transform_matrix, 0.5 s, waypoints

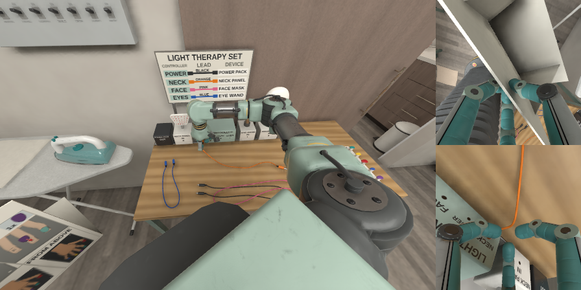R 553 -274 923, 15 -10 -98, 18 98 -7, 22, tips 0 -19 133, 16 9 132, -17 10 133. L 345 426 1166, 4 1 -100, 94 34 4, 0, tips 0 9 145, 5 -4 145, -5 -5 145. Base. Head -35 48. Camera 91 -44 1483, 54 -38 -75, -57 -82 0
right matrix: -0.972 0.179 0.151 0.553 0.166 0.982 -0.095 -0.274 -0.165 -0.067 -0.984 0.923; gripper: 0.022; thumb: 0.000 -0.019 0.133; index: 0.016 0.009 0.132; middle: -0.017 0.010 0.133
left matrix: -0.340 0.940 0.037 0.345 0.941 0.340 0.009 0.426 -0.004 0.038 -0.999 1.166; gripper: 0.000; thumb: 0.000 0.009 0.145; index: 0.005 -0.004 0.145; middle: -0.005 -0.005 0.145
base: 0.000 0.000 0.000
head: -0.612 0.838

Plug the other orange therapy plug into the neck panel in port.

right matrix: -0.689 0.723 0.047 0.446 0.712 0.688 -0.137 -0.346 -0.131 -0.061 -0.989 0.928; thumb: 0.000 -0.020 0.133; index: 0.016 0.010 0.132; middle: -0.016 0.010 0.133
left matrix: -0.340 0.940 0.039 0.345 0.940 0.340 0.010 0.426 -0.004 0.041 -0.999 1.167; gripper: 0.029; thumb: 0.000 -0.015 0.130; index: -0.023 0.014 0.120; middle: 0.023 0.014 0.120
